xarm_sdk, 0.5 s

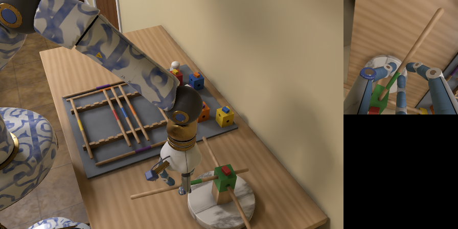R 480 -274 129, -1 0 -100, 13 99 0, 23, tips 0 -18 148, 16 11 147, -17 11 147. Base. Camera 272 -706 807, 29 67 -68, 92 -40 0
arm.set_servo_cartesian([480.1, -273.8, 129.0, -179.9, -0.8, 172.4])
arm.set_gripper_position(135)
arm.move_thumb(0.0, -18.2, 148.2)
arm.move_index(16.4, 11.1, 147.5)
arm.move_middle(-16.5, 10.9, 147.3)
base.move(0.0, 0.0, 0.0)

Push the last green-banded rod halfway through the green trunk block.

arm.set_servo_cartesian([435.1, -267.6, 126.9, -180.0, -0.5, 172.4])
arm.set_gripper_position(137)
arm.move_thumb(0.0, -19.2, 146.0)
arm.move_index(16.4, 10.1, 146.5)
arm.move_middle(-16.5, 9.9, 146.3)
base.move(0.1, -0.2, 0.0)
